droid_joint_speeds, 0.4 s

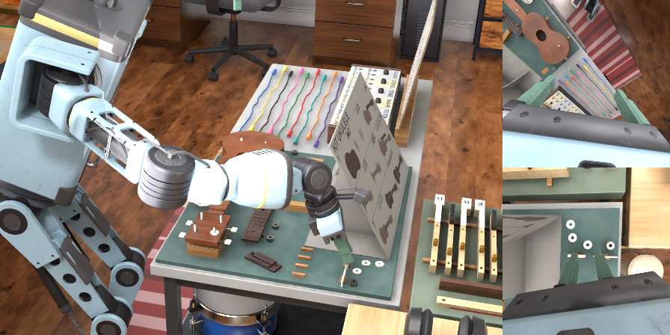R joints 97 47 -87 77 -114 58 35, 658 -351 858, 43 -1 -90, 2 -100 2, 28. L joints 151 58 -90 114 123 -110 87, 366 282 1210, 0 0 -100, -42 91 0, 110. Torso joints 438. Base. Camera 494 -1782 1878, -3 87 -49, 100 4 1

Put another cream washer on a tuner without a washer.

[-0.03, -0.12, 0.04, -0.25, 0.00, -0.11, -0.02, 0.74, 0.00, 0.00, 0.00, 0.00, 0.00, 0.00, 0.00, 0.00, 0.000, 0.000, 0.000, 0.000]
